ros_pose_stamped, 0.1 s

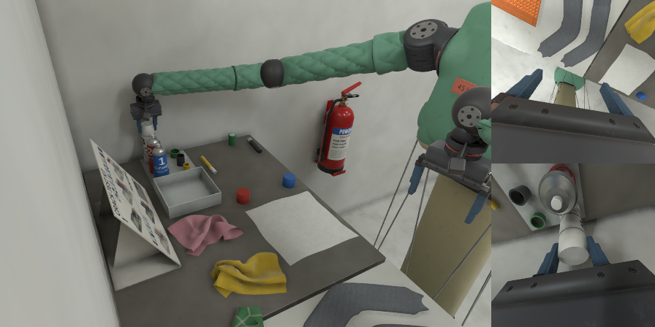R 856 -844 170, -2 -26 -97, 100 -5 0, 50. L 518 168 385, 0 0 -100, 18 -98 0, 110. Base. Camera 1175 442 838, -44 -71 -55, -86 51 3
right_pose: {position: {x: 0.8564, y: -0.8439, z: 0.1703}, orientation: {x: 0.719, y: 0.682, z: -0.096, w: 0.089}}
right_gripper: {position: 0.0496}
left_pose: {position: {x: 0.5183, y: 0.1680, z: 0.3845}, orientation: {x: -0.996, y: -0.089, z: -0.001, w: 0.001}}
left_gripper: {position: 0.1100}
base: {forward: 0.0000, left: 0.0000, turn_left: 0.000}

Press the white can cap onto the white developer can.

right_pose: {position: {x: 0.8566, y: -0.8443, z: 0.1688}, orientation: {x: 0.719, y: 0.682, z: -0.096, w: 0.088}}
right_gripper: {position: 0.0377}
left_pose: {position: {x: 0.5187, y: 0.1676, z: 0.3841}, orientation: {x: -0.996, y: -0.088, z: -0.001, w: 0.001}}
